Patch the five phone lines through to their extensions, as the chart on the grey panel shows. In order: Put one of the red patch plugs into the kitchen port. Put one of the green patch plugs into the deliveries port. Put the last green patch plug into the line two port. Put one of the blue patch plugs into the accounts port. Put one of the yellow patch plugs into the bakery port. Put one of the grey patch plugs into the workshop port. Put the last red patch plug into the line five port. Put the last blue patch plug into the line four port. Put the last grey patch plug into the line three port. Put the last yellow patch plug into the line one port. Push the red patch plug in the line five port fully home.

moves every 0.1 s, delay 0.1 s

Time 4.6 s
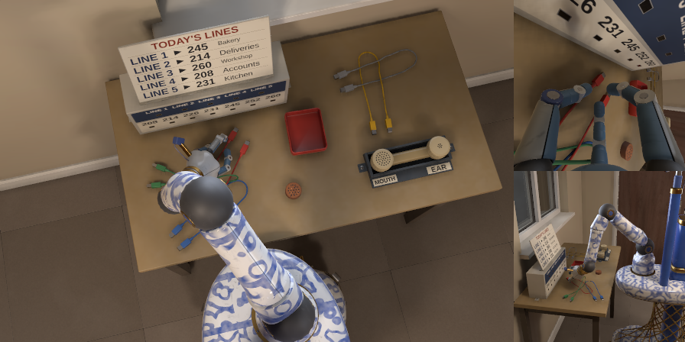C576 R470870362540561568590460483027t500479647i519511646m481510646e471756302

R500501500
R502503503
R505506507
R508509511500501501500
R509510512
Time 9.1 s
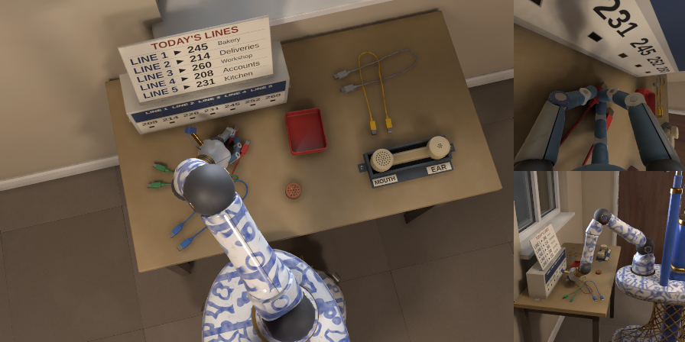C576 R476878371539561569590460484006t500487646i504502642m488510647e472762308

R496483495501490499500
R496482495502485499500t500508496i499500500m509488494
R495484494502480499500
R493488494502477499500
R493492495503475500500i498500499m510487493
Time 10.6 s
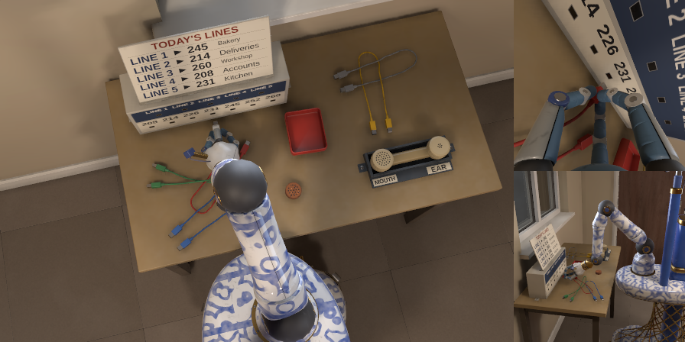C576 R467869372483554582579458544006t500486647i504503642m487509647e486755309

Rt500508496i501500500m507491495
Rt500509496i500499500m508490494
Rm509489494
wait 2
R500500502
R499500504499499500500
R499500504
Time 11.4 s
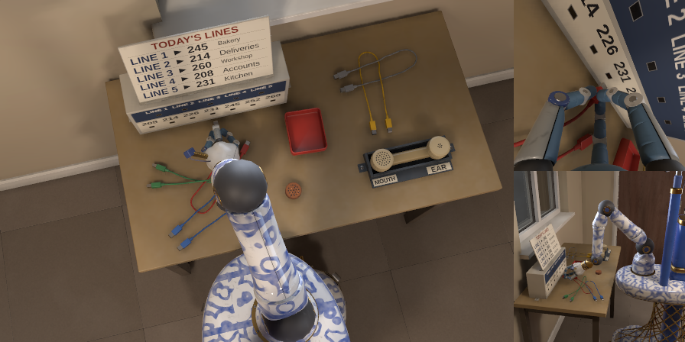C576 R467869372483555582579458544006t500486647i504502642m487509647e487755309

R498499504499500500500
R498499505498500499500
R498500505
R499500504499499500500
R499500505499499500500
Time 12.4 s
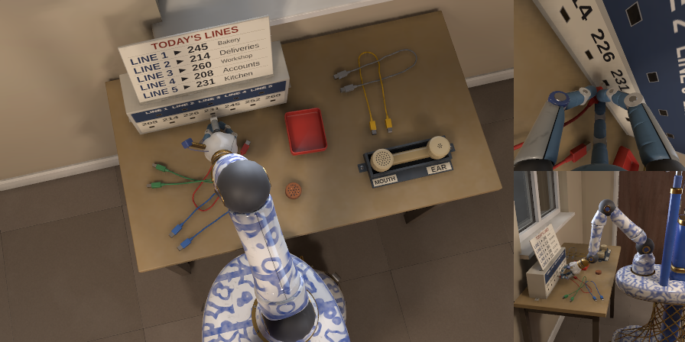C576 R465869377482559579578460547006t500486647i504502642m487509647e488754309

R499500505
R499499505t500510495i499500499
R499499506t500511495i496498498m511487492
R499500506t500513494i494497497m514486491
R500500505t500514493i493496495m516485489
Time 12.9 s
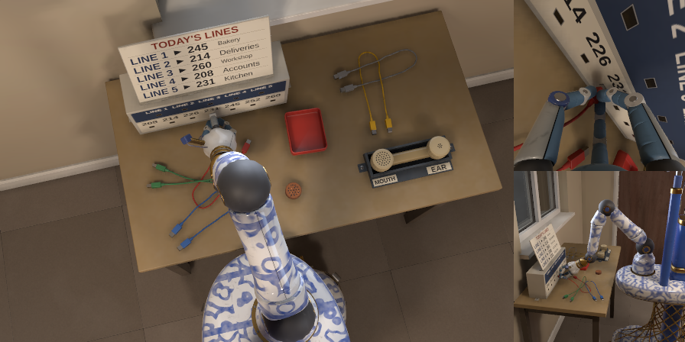C576 R465869380482559579578460548006t500487647i503502641m487508647e488754309

R499500507t500516492i491495494m518484488
R499501508t500518490i490494492m520484485
R500500501500500500500i490495493m520484486
R501501500
Ri491495494
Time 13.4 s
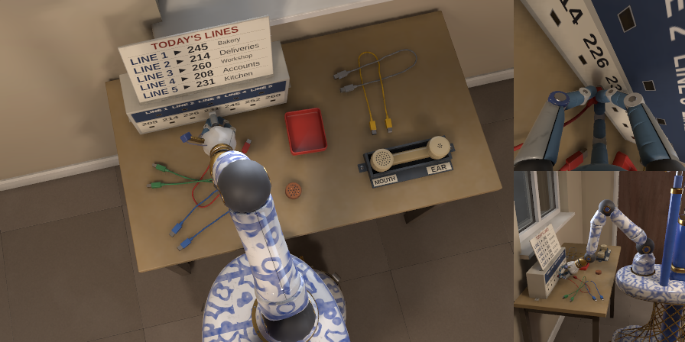C576 R465869380482559579578460548004t500487646i502501640m487508646e488754309

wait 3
R501501500t500516491i492496495m518486488
R501501499t500507497i496498498m508493496
R501501498501500500500t500499500i500500499m499500500
R502501497502500500500i501500500m499500500
R503501493503500500500t500498500i502501500m498500500
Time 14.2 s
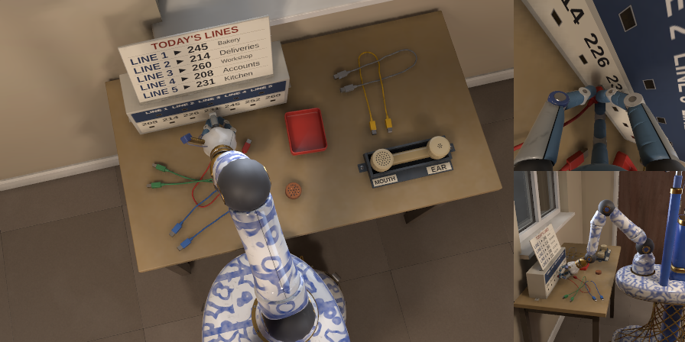C576 R465869380482557580578459547007t500485647i502501640m486509647e488755310

R503501489505501501500t500506498i505503504m506495497
R503501489506501501500t500516492i493496496m518488489
R503501490505500501500t500521489i486492491m524486484
R502500494503500501500t500518489i482490486m521487484
Rt500511494i488494493m514492491
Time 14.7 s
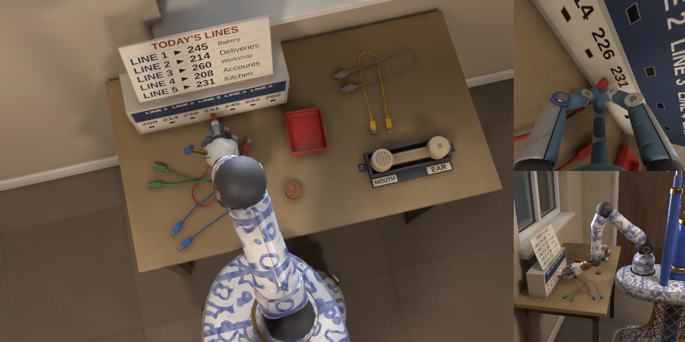C576 R466869375482550585579457543000t500492644i504502642m493503643e486757311

R499500500t500497503i506504505m495504504
Rt500500503i503502505
Rm495503503
R500500501t500498501i499499502
Rt500497500i496498500
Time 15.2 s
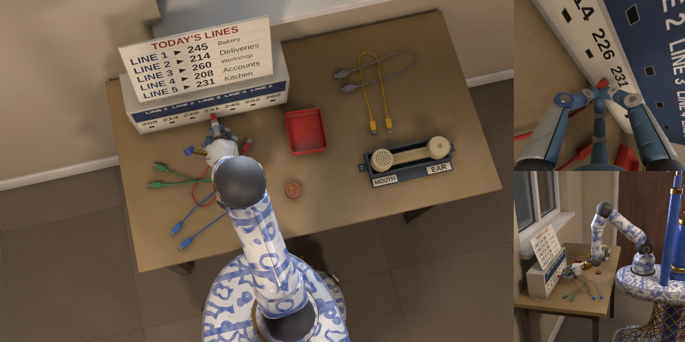C576 R466869375482550585579457543004t500491647i507504647m488507647e486757311

Ri495497500
Ri495497500
Rt500502499i496497499m502499499
Rt500507497i493496495m508495496
hold
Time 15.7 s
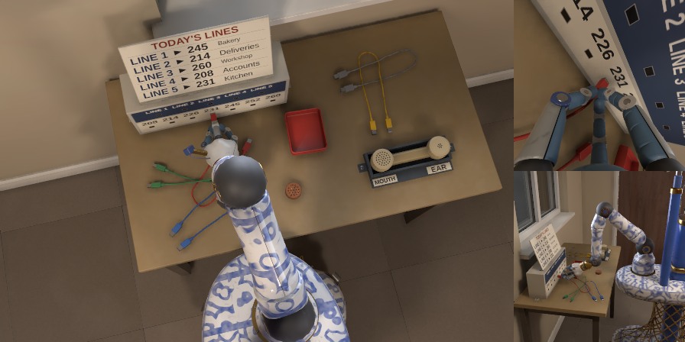C576 R466869375482550585579457543002t500489647i503502648m489506646e486757311

hold
R499500502t500499500i499499500m501500501
R499499505i500499500m502499501
R498499506t500503499i495497497m503499499
R498499506t500507497i491495494m507496495
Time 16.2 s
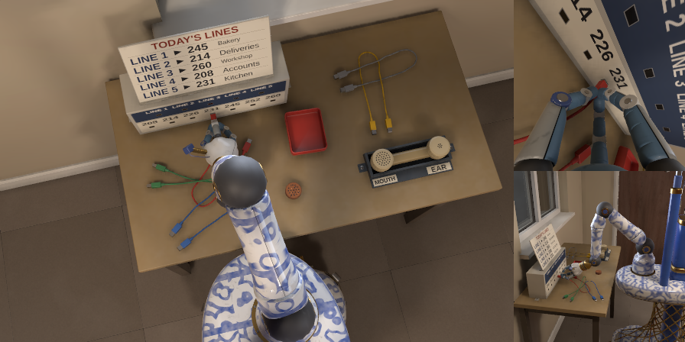C576 R466869376482550584579457543002t500489647i504502647m490505647e486757311

R498499507i492496495m506497496
R498499508
R498500508
R499500507
R498500507
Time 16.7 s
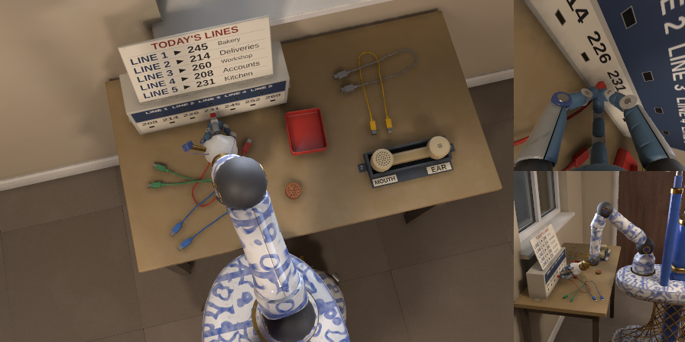C576 R465869377482551584579457543001t500490646i503502646m489505646e486757311

hold
hold
R499500503t500504498i496497497m506498497
R500500499t500498499i504502499m501501499
R501500498t500491500i513507500m494505500
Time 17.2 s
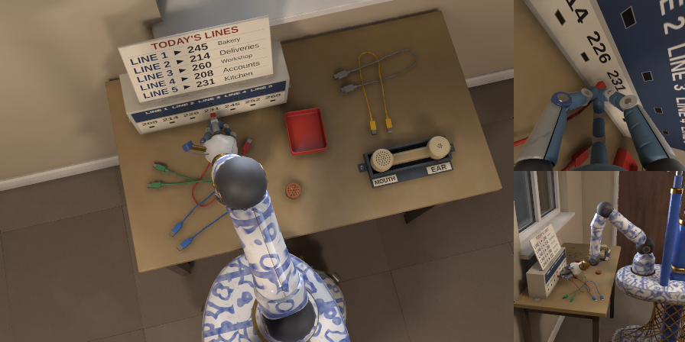C576 R465869377482551584579457543001t500490646i503502646m490505646e486757311

R501500498t500489501i515508501m492506501
R501499496t500491501i513507501m492505501
R501498494
R501498495
hold
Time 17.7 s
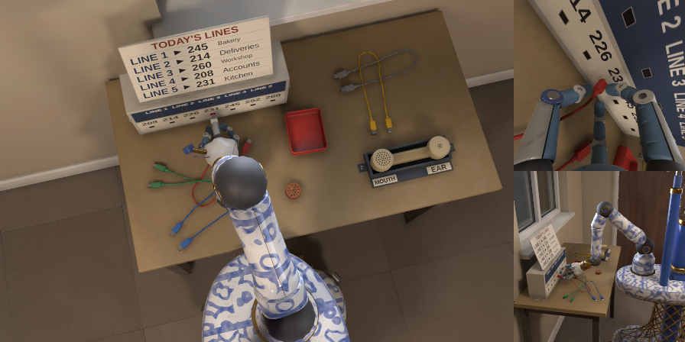C576 R466868375482550585579457543026t500479647i518510646m482511646e486756311

hold
hold
R500498497499499501500
R501495493498499503500
R501492489495500505500
R499490486491500507500
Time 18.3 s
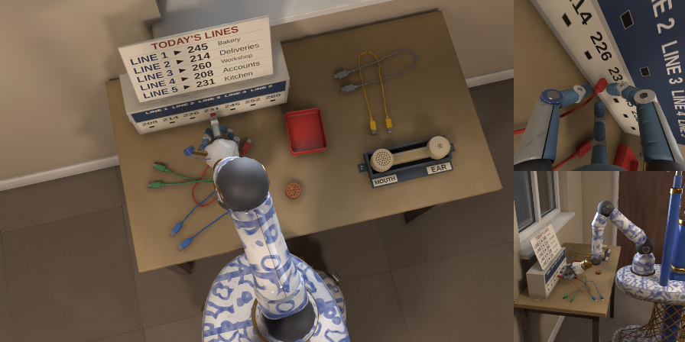C576 R466867373480552583580460544027t500479647i519511646m482511646e489753308

R496487485486500511500
R493486485481501514500
R489488485477503516500
R485490485475504518500
R484493486474506518500
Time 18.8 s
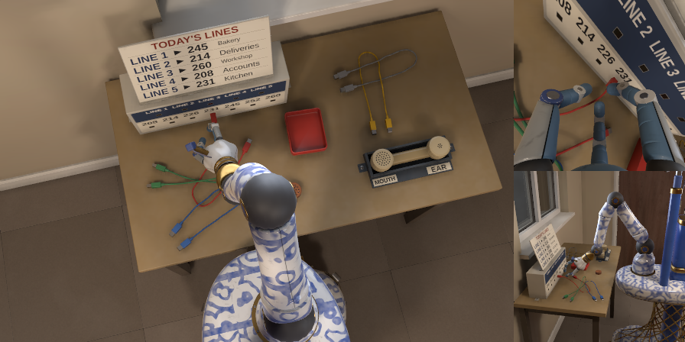C576 R461861364466569564587497548027t500479647i519511646m482511646e503742297

R484496486474508518500
R482499485475509519500
R481502485476510520500
R481507485476509521500
R481512486477508522500
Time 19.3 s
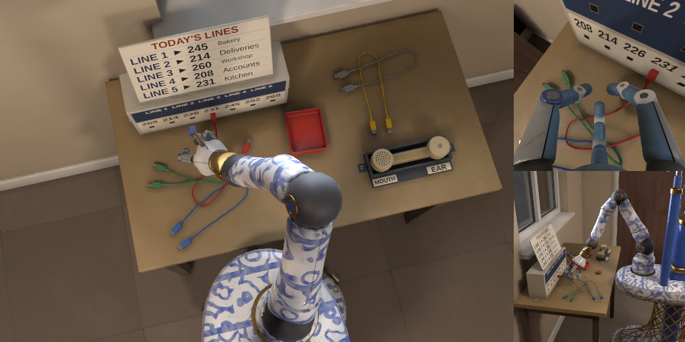C576 R451861355448577537586547523027t500479647i519511646m482511646e526749304

R482515489479507522500
R482518490482505520500
R483519493485503516500
R484517496488502512500
R488512499492502508500
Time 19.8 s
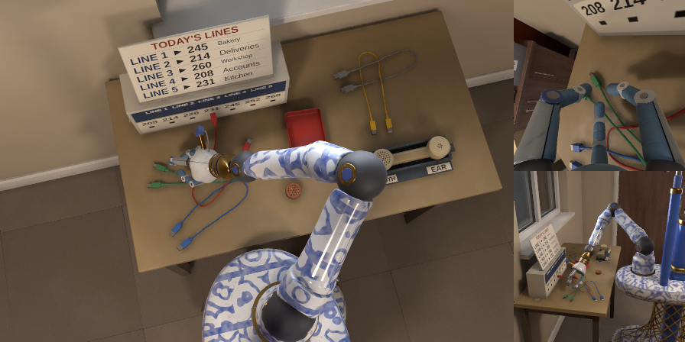C576 R440870349426565518565576493027t500479647i519511646m482511646e546778319

R492508499496501504500
R496504499499500502500
R499501500
hold
hold
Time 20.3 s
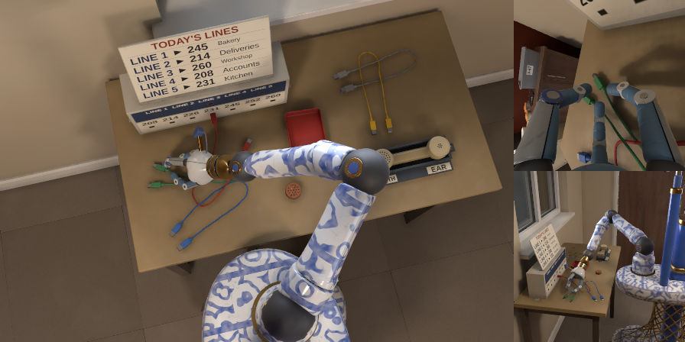C576 R437873348422561516560579488027t500479647i519511646m482511646e548783321

hold
R498501499500502500500
R496502499500503500500
R496502499500504500500
R496502500500504500500
R496502499500504500500
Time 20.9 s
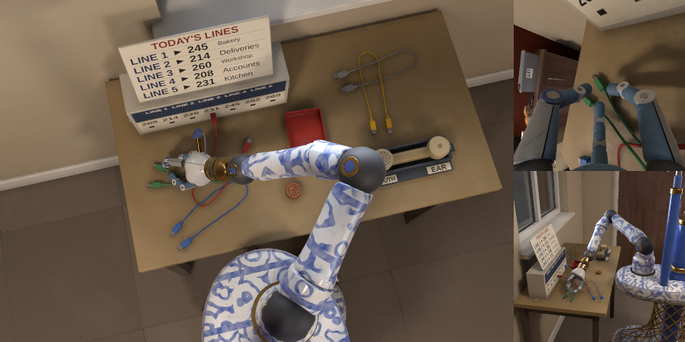C576 R436873348423561520559579485027t500479647i519511646m482511646e545782323

R495502499500504500500
R496502499500504500500
R496503499500504500500
R496503499500504500500
R495502499500504500500
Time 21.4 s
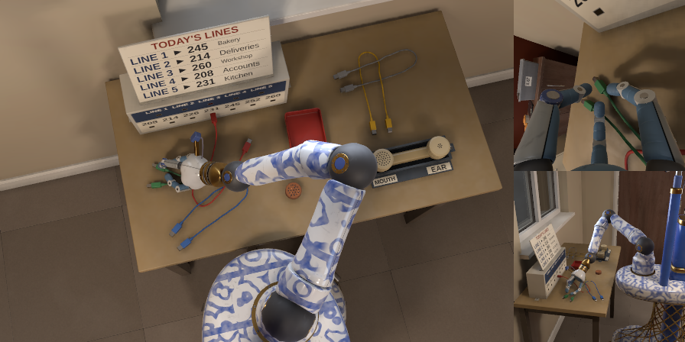C576 R434875348425561525558579481027t500479647i519511646m482511646e540781324

R495502499500504500500
R496502499500503500500
R497503500500502500500
R498504500
R498504500
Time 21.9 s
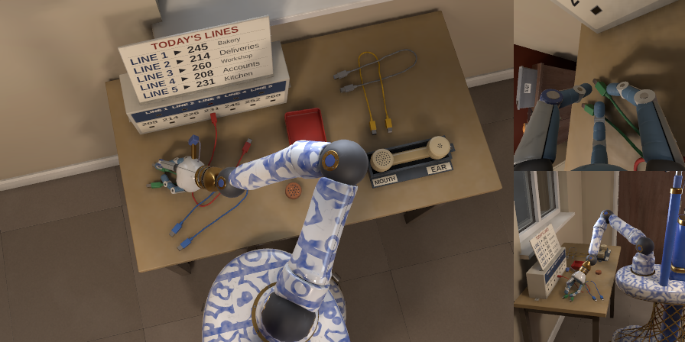C576 R431877348426561529557579477027t500479647i519511646m482511646e537782326

R498504500
R499503501
R500500500
R500499500
Rm500502501
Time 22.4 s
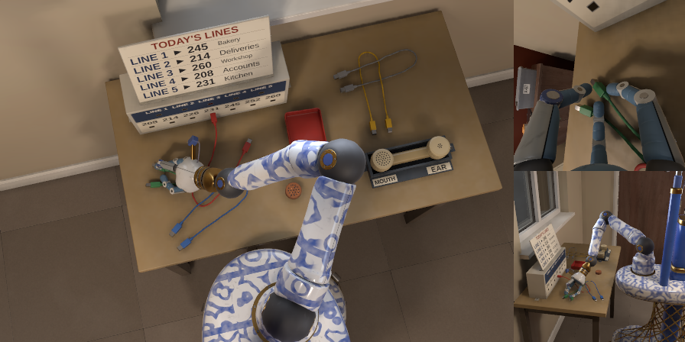C576 R431878348426561529557579477026t500479647i519510646m482509646e536783327

hold
Rm499502501
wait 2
R500500501m500502501
R500500502
R498500503500501500500m500503500
R495500503t500502500i499500501m503500500
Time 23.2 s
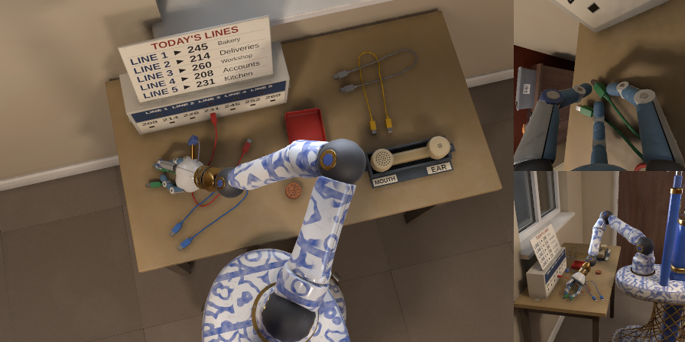C576 R431878348426561529557579477027t500479647i519510646m481510647e536783327

R494500503t500505500i496498500m506497499
R495501502t500505500
R497502501t500505500i495497500m505497500
R499502500t500505500i496498500m504498500
R500502500t500505500i496498500m504498500
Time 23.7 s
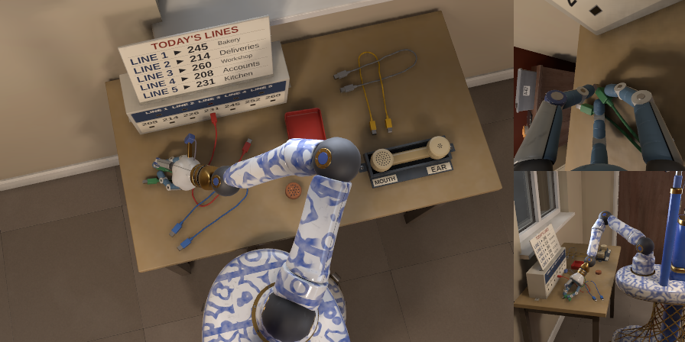C576 R429878350427561530557579477016t500484647i515508647m487507647e534783328

Rt500505500i499500500m501500500
Rt500503498i494497497m506498497
Rt500507496i488494494m512495494
Rt500512493i481490489m519491489
Rt500515492i477488485m523489485
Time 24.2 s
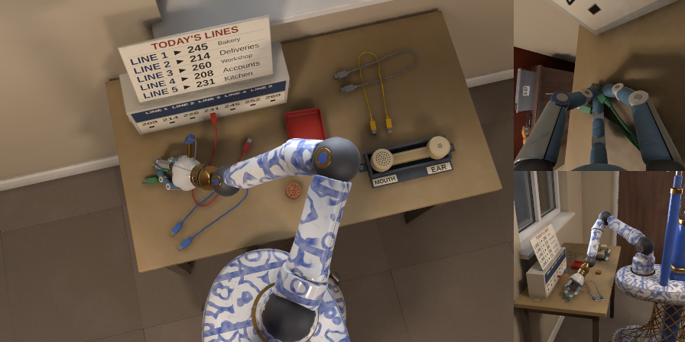C576 R429879350427561530557579477007t500491645i513505646m488504646e534784328

Rt500513493i477489486
hold
hold
R501496500501500499500
R503491500502501498500
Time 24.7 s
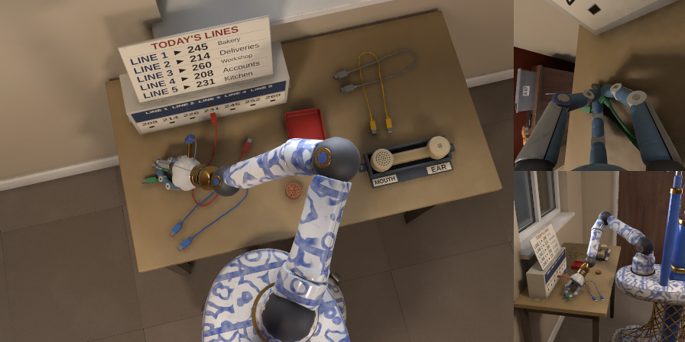C576 R429878350427561530557579477005t500493644i512504646m489503646e533782327

R505485500504503496500
R506480501507504494500
R508477503511506490500
R510477506514509487500t500507496m522494487
R510479508516511485500i480494487
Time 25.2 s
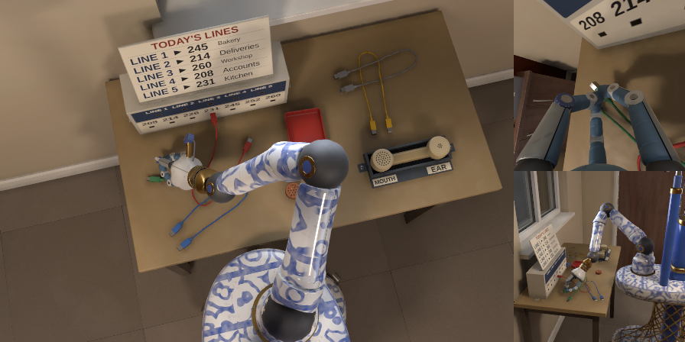C576 R433867352441565547567573483000t500500641i510500645m489499645e520761318

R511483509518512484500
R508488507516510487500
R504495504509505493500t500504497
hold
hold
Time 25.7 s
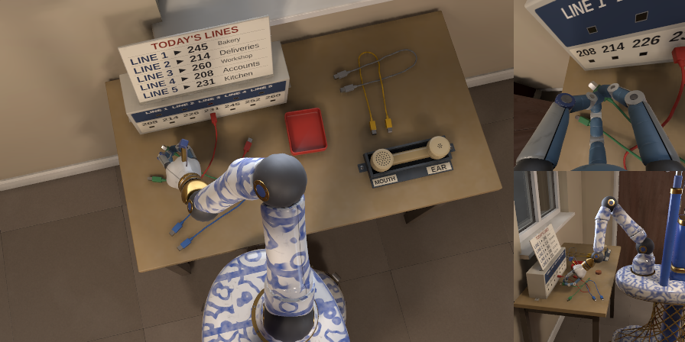C576 R438862355459562567577563489000t500500641i510500645m489499645e504752311

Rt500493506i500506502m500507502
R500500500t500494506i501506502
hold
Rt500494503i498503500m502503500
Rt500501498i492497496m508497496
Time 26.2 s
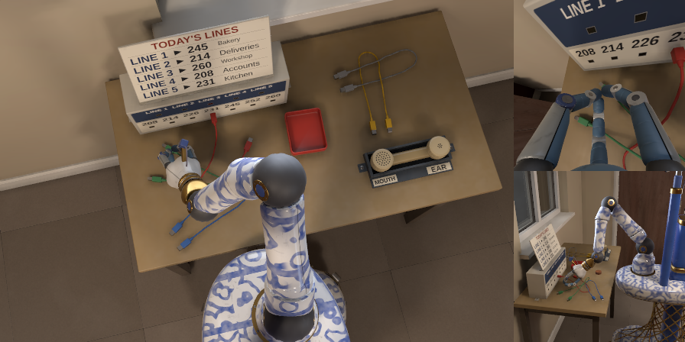C576 R438862355460562567577563488005t500494646i511506647m489506647e504752311

Rt500501500i498499500m502499500
Rt500502501i496498500m504498500
R501499499t500491501i505503501m495503501
R503497497500500501500t500486500i509505500m491505500
R505495495499499503500t500486500i510505500m490506500
R508495495497498505500t500491500
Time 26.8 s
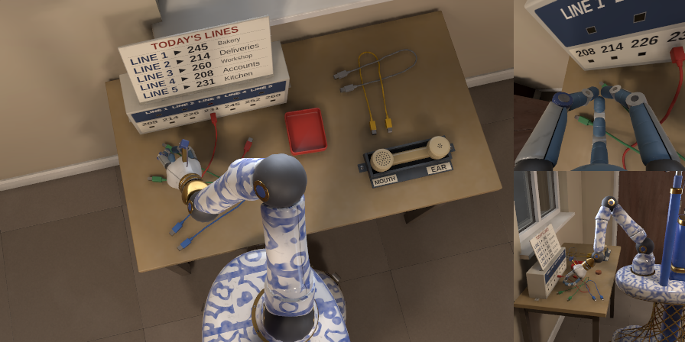C576 R438861354459562567576563489015t500485646i513508647m487508647e506751310

R510497497494498508500m496502500
R511502501490497512500
R512508505487495515500
R511515509485495515500
R507519512485495513500
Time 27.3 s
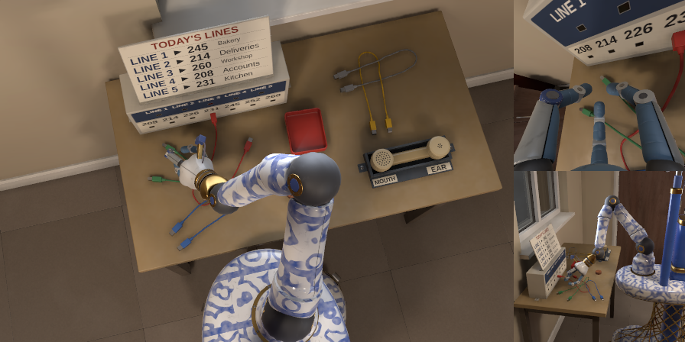C576 R443863354443562554563575480027t500479646i519510647m481511647e529759314

R502521511488496510500
R498519509491498507500
R496513507495499504500
R496507504498499502500
R498503501
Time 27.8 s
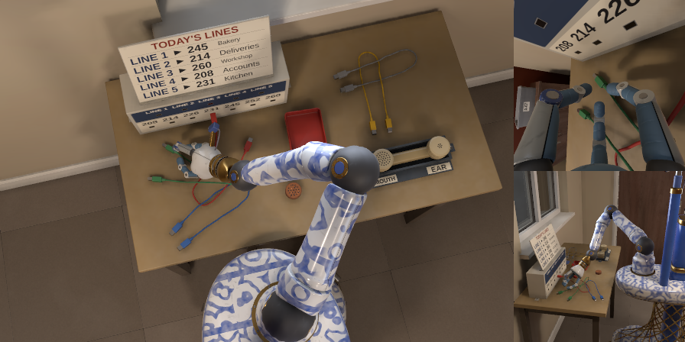C576 R443872359432561540553579470027t500479646i519510647m481511647e542775321

hold
R500500500
hold
R499500500
R498501501
R496502502500501500500
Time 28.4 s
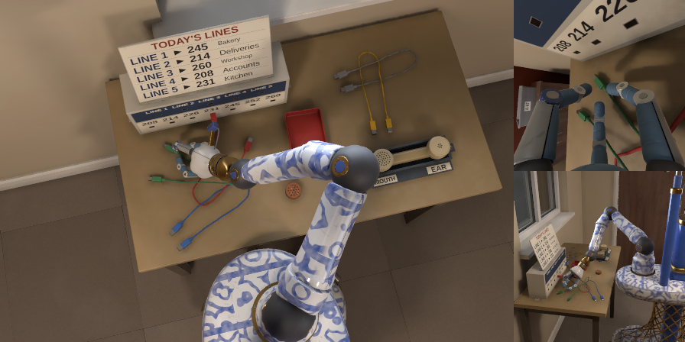C576 R442873359431561540553579470027t500479646i519510647m481511647e541776321

R496502502
R496503501500501500500
R496503501500502500500
R496502501
R496502501500501500500
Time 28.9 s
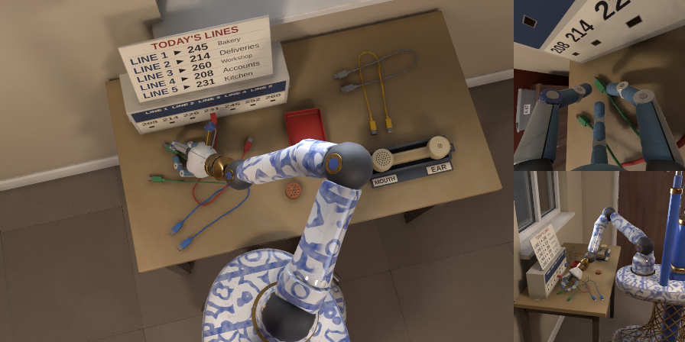C576 R440874360432561541552579469027t500479646i519510647m481511647e538777323

R496503501500501500500
R496503501500501500500
R496502502500501500500
R496502502500501500500
R496502501500501500500
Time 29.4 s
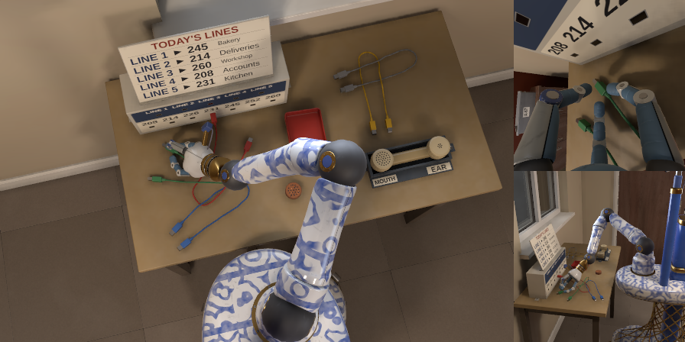C576 R438876361433561543551579468027t500479646i519510647m481511647e535778325

R497503501
R498504501
R499504501
R499504500
R500503500
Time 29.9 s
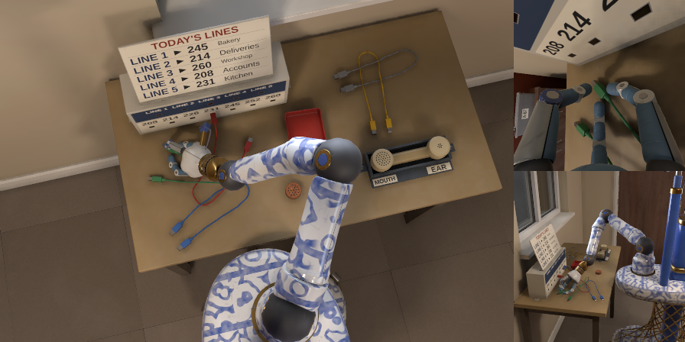C576 R436878361433561543551580467026t500479646i519510647m481510646e534780326

R500500500
Ri500502500
hold
Rm500502501
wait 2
R498499502
R496499503t500502500i497499500m503500500
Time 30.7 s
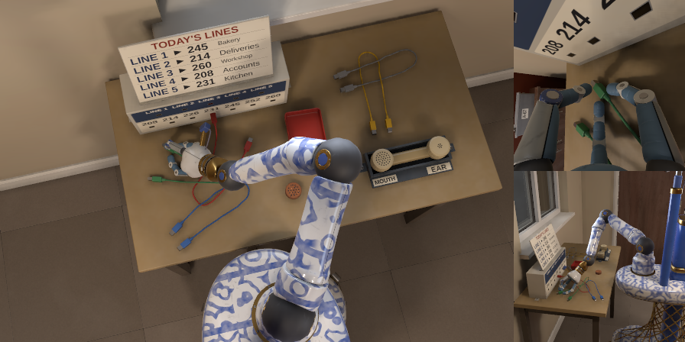C576 R436878362433561543551579467027t500479646i518511647m482511647e534780326

R496500503t500505500i496497500m505497500
R497501503i496497500
Rt500505500i495497500m505497500
R500501500t500505500i495497500m505497500
R500502500t500505500i495497500m505497500
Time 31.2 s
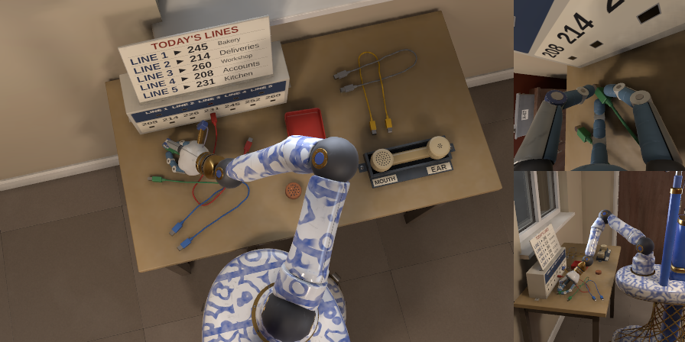C576 R435878363433561543551579467015t500485647i514508647m487507647e532781327

Rt500505500i499500499m501500499
Rt500501499i496499498m504498498
Rt500504497i490496494m510496494
Rt500508495i483492491m517492491
Rt500514492i477489486m523489485
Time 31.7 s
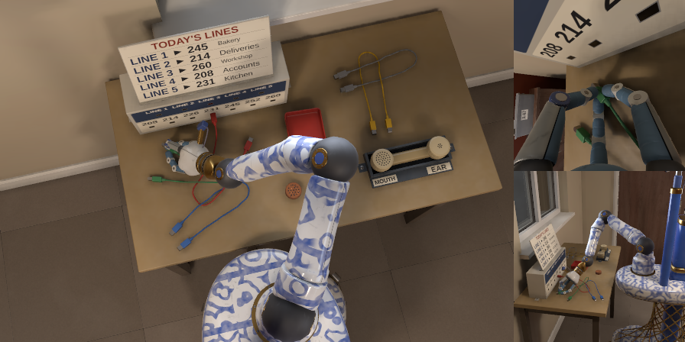C576 R435879363433561543551579467007t500491644i512505646m488504646e532781327

Rt500512493i477490486
hold
Rt500510494m523491485
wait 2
R501496499500501499500
R502492498501501497500
R502487498504502494500
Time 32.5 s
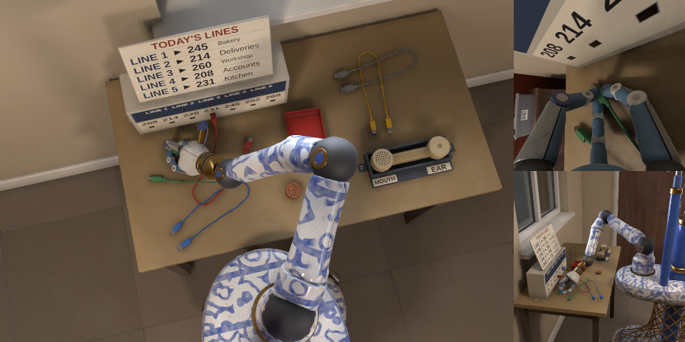C576 R435877363434561544552579467005t500492644i512504646m489503646e531778326

R502483498506503490500
R501482497507503485500
R500483497509505481500t500509495i477492486
R499486498512506478500
R499488499515506477500
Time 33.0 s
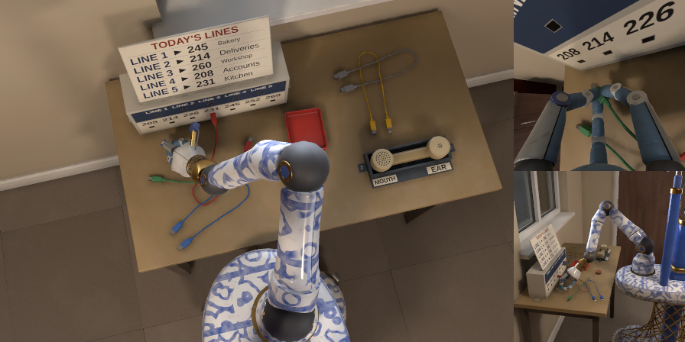C576 R437869362454569556569567473005t500492644i512504646m489503646e504755314

R499491499516507476500
R499495499517507476500
R498498498517508475500m524492485
R499500499517509475500
R499503499516509475500
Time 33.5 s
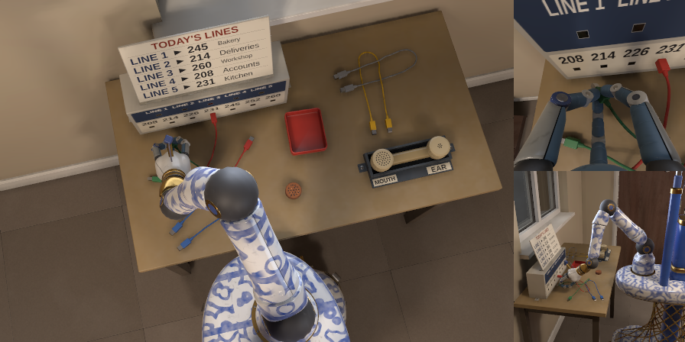C576 R437866362493560579590538480005t500492644i512504646m489504646e474756304

R499505499516509475500
R498506501515509476500
R497508504513510478500
R497508508510509481500i476493485
R497507510507506485500
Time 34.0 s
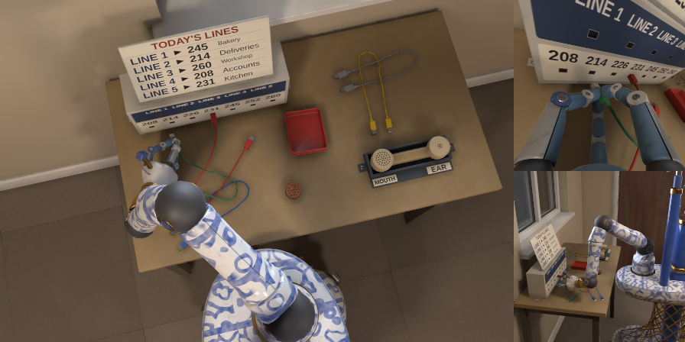C576 R437868364528533590595502469005t500493644i512504646m489504646e453775303

R498505509505504491500
R499504507503502495500m525493484
hold
R500500501500500500500
Rt500508496m525493485
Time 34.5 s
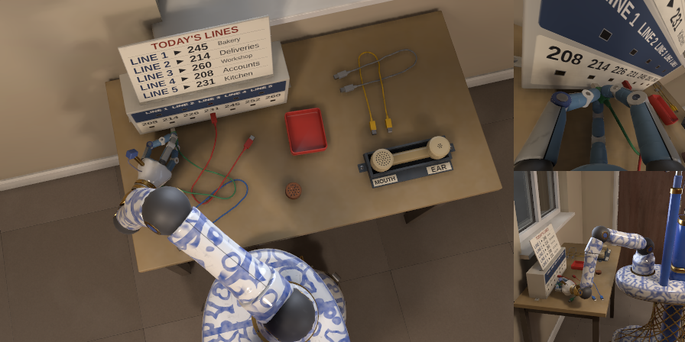C576 R437870367537523590593492464005t500493643i512504646m489504646e449782303

hold
R500500500
R500501502501500500500
R499502504503500500500
R499502505504500500500
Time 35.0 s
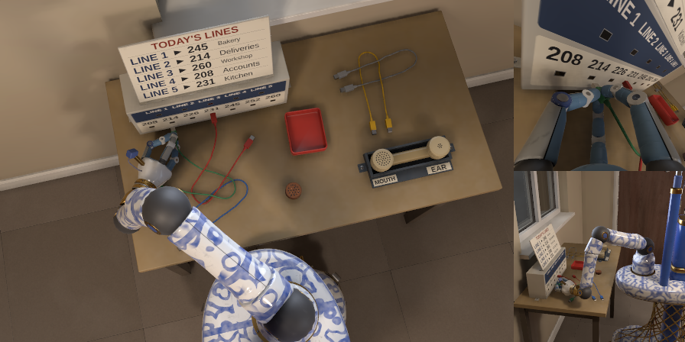C576 R437870368537522590593493464005t500493644i512504646m489504646e448783303

R500501505504501500500
R500501505503501499500
R499501505503500499500m525493484
R499500505
R499500505t500507496
